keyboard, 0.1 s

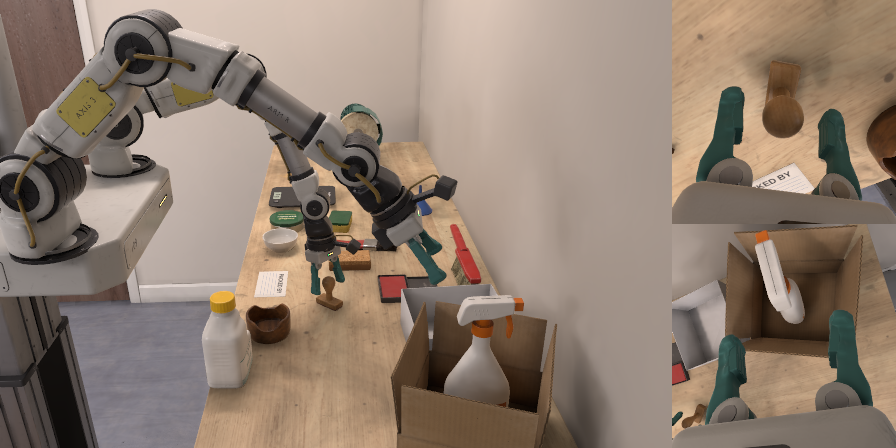R 136 423 790, 59 81 -4, -9 2 -100, 72. L -34 709 1222, 12 99 -12, -70 0 -71, 64. Camera 768, -1 41 91, 100 2 0

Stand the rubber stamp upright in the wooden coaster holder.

L> x40
